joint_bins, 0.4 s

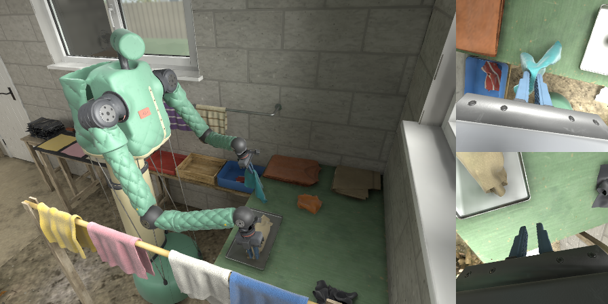R joints 18 5 -3 94 1 -98 -88, 805 -272 937, 24 -7 -97, 97 2 24, 19. L joints 8 30 -27 123 11 -107 31, 603 253 986, 27 23 -93, 0 -97 -24, 11. Torso joints 944. Base. Camera 1078 -1021 1974, -37 76 -53, 91 41 -6

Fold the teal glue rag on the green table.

128 128 128 127 128 128 128 43 128 128 128 128 128 128 128 16 128 37 128 127
